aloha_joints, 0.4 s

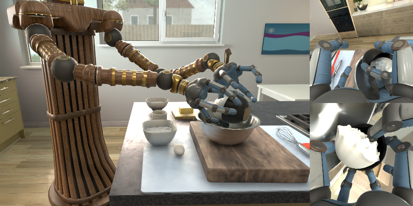R joints 12 72 -85 63 0 -37 90, 1068 74 212, 93 25 -26, 30 -14 94, 86, tips 0 -83 178, 95 2 181, -1 22 185, -22 -5 185. L joints 20 53 -31 67 50 -47 99, 1070 166 249, 81 -46 -36, -24 -83 51, 109, tips 0 65 179, 64 0 179, 0 -64 179, -64 0 178. Torso joints 410. Camera 1385 -636 435, -68 68 -28, 71 71 0
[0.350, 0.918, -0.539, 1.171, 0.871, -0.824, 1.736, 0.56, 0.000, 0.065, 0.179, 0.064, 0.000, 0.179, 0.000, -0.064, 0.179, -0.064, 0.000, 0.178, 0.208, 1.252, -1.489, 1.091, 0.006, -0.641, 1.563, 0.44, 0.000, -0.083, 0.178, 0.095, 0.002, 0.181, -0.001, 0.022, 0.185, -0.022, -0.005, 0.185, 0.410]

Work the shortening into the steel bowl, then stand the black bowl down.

[0.387, 0.876, -0.536, 1.283, 0.845, -0.885, 1.771, 0.56, 0.000, 0.065, 0.179, 0.065, 0.000, 0.179, 0.000, -0.066, 0.179, -0.069, 0.001, 0.179, 0.213, 1.250, -1.480, 1.105, -0.006, -0.646, 1.567, 0.36, 0.000, -0.077, 0.179, 0.082, 0.001, 0.183, -0.001, 0.014, 0.182, -0.011, -0.005, 0.180, 0.410]
